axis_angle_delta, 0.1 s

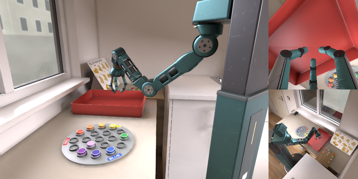R 526 220 936, 0 0 -100, -95 32 0, 37, tips 0 -27 153, 24 14 153, -23 13 152. Base. Camera -394 735 1239, 79 -55 -27, -58 -82 -1

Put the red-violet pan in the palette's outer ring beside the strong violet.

position: 3.3 -4.8 0.1; rotation: -0.07 -0.03 -1.00 6.5; gripper: 3.7; thumb: 0.0 0.1 0.0; index: 0.0 0.0 0.0; middle: 0.1 0.0 0.0
base: 0.0 0.0 0.0
